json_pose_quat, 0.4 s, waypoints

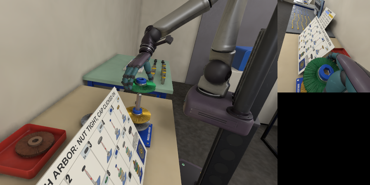R 312 265 244, -28 8 -96, 26 97 1, 96, tips 15 -13 121, 21 119 115, 4 119 118, -12 114 117, -28 111 98. Base. Camera 61 796 478, 40 -82 -41, -87 -48 11
{"arm": {"position": [0.312, 0.265, 0.244], "rotation": [0.143, -0.127, -0.981, -0.024], "gripper": 0.096, "thumb": [0.015, -0.013, 0.121], "index": [0.021, 0.119, 0.115], "middle": [0.004, 0.119, 0.118], "ring": [-0.012, 0.114, 0.117], "little": [-0.028, 0.111, 0.098]}, "base": [0.000, 0.000, 0.000]}

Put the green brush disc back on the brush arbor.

{"arm": {"position": [0.313, 0.264, 0.204], "thumb": [0.015, 0.004, 0.125], "index": [0.020, 0.113, 0.118], "middle": [0.004, 0.113, 0.119], "ring": [-0.012, 0.111, 0.118], "little": [-0.028, 0.113, 0.097]}}
